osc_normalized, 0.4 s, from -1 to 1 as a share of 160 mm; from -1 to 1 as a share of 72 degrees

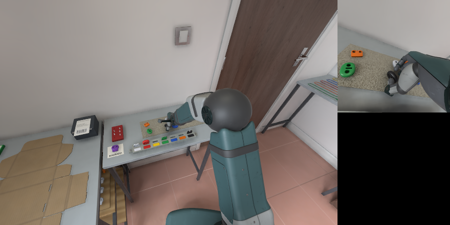R 586 265 18, -2 27 -96, 100 7 0, 17, tips 17 25 107, 17 69 108, 6 44 74. Base. Head 7 44. Camera 22 183 683, 71 9 -69, 12 -99 0

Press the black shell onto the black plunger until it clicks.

[0.002, 0.006, -0.023, 0.312, -0.046, -0.262, 0.67, -0.002, -0.047, -0.004, 0.005, 0.004, -0.004, 0.000, 0.000, -0.009, 0.000, 0.000, 0.000, 0.000, 0.000]
